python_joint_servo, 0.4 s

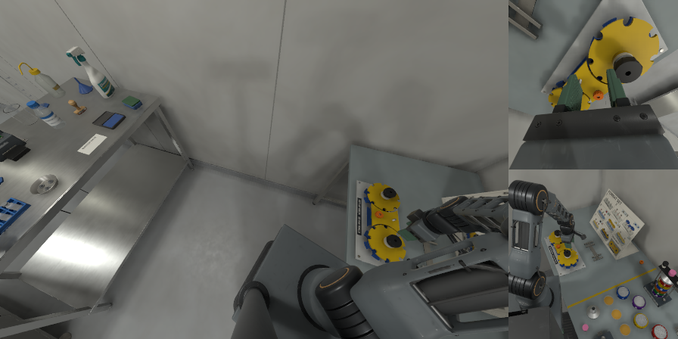R joints 27 24 121 -4 34 88, 401 -184 979, 0 -4 -100, -92 39 -2, 42. Torso joints 588. Base. Camera -3 204 1600, 43 28 -86, 55 -84 0
arm.servo_j([0.479, 0.422, 2.110, -0.063, 0.593, 1.543])
arm.gripper.move(0.042)
torso.move(0.588)
base.move(0.000, 0.000, 0.000)

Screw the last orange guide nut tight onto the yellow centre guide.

arm.servo_j([0.725, 0.469, 2.074, -0.143, 0.536, 1.145])
